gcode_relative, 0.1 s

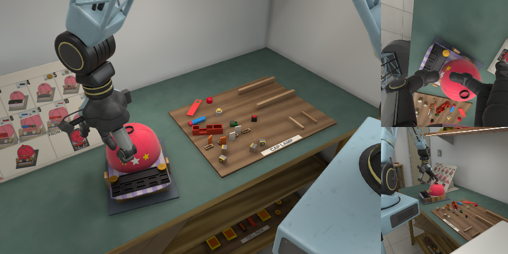R 596 255 148, 1 0 -100, 100 -7 1, 20, tips 0 -23 158, 30 117 163, 0 21 160, -30 116 164. Camera 77 481 656, 56 -52 -64, -71 -70 -6

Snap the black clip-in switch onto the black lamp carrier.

G91 G1 X-3.9 Y-20.1 Z5.9 A0.1 B-0.1 C-6.8 S20.7
